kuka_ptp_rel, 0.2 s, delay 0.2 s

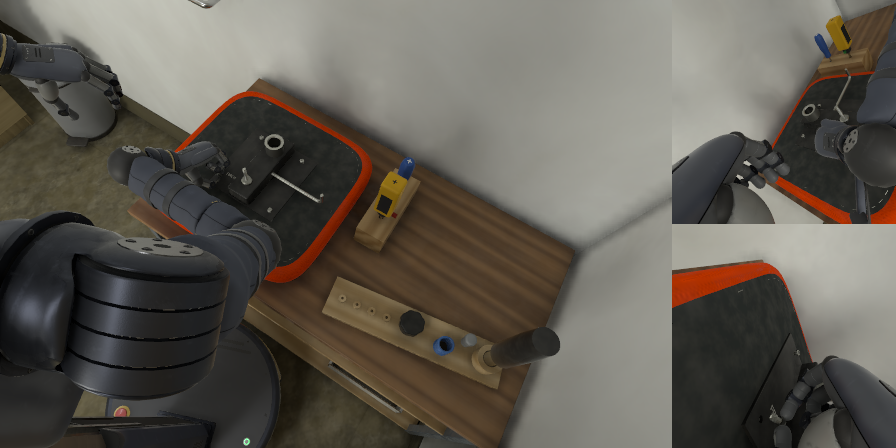R joints 29 2 -73 75 -22 -103 67, 471 -59 84, -1 -55 -84, 97 -21 13, 0, tips 17 35 106, 19 56 108, 7 44 67, -9 41 60, -21 40 54. L joints 21 39 -23 125 60 -77 -11, 441 132 300, 6 -9 -99, -54 84 -10, 61, tips 15 -9 125, 21 -85 126, 4 -85 125, -12 -86 122, -27 -88 109. Torso joints 838. Base. Camera 22 -361 902, 43 3 -90, 19 -98 6

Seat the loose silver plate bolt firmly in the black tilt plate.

R: PTP_REL {A1 1.47, A2 0.44, A3 -3.82, A4 -0.53, A5 0.28, A6 1.04, A7 -3.30}
R: GRIP(0.0)
L: PTP_REL {A1 -0.18, A2 0.02, A3 -0.01, A4 -0.10, A5 -0.06, A6 0.19, A7 -0.16}
SET_torso({t1 1.3})
